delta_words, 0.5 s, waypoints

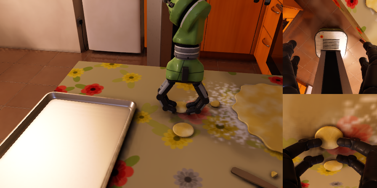R 101 423 528, -4 98 -21, 99 0 -16, 24, tips 18 -20 131, 18 20 131, -18 20 131, -18 -20 131. L 432 207 848, 0 100 0, -82 0 -57, 126, tips 18 74 147, 18 -74 147, -18 -74 147, -18 74 147. Camera 428, -1 57 82, 100 1 0

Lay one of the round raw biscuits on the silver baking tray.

R down 2 tipaway 0 open 1t500500500i500501500m500501500r500499500 L right 0
